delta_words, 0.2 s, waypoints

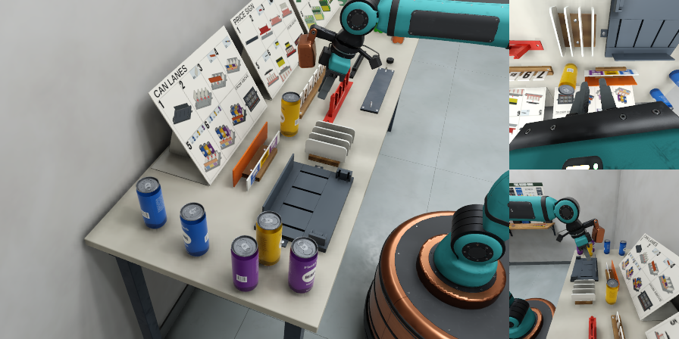R 176 633 1009, -29 96 5, -16 0 -99, 20. Camera 861, 0 67 74, 100 1 0

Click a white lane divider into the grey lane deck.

R right 10 down 35 near 8 tipaway 2 cw 4 tipleft 9
